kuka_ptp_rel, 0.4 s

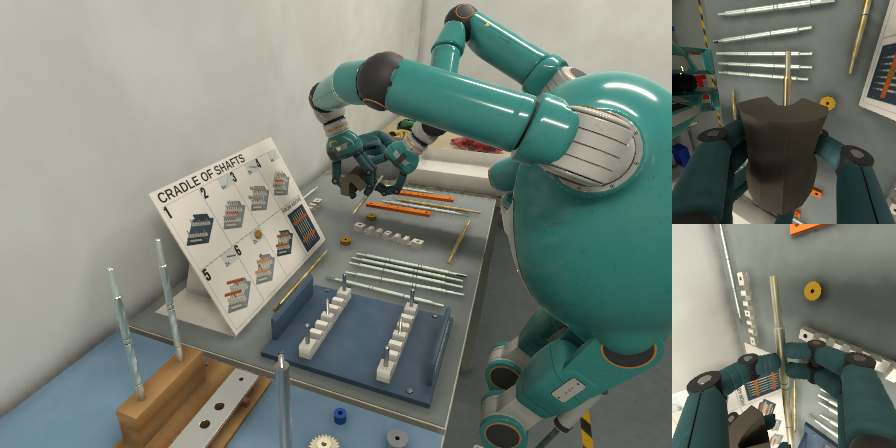R joints 135 50 -126 131 45 -55 -53, 484 -101 126, 60 7 -79, -80 0 -61, 2, tips 0 -11 128, 12 8 130, -12 8 130. L joints 122 29 -105 62 -43 89 48, 486 13 158, -40 0 -92, 92 0 -40, 25, tips 0 23 146, 12 -20 147, -12 -20 147. Torso joints 438. Base. Camera 164 975 554, 33 -84 -43, -93 -38 1

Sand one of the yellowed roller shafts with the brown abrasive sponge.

R: PTP_REL {A1 -0.10, A2 -0.49, A3 0.24, A4 -0.06, A5 0.56, A6 -0.88, A7 0.77}
R: GRIP(0.0)
L: PTP_REL {A1 -0.18, A2 0.32, A3 -0.09, A4 1.33, A5 -0.18, A6 -0.94, A7 0.56}
L: GRIP(21.3)
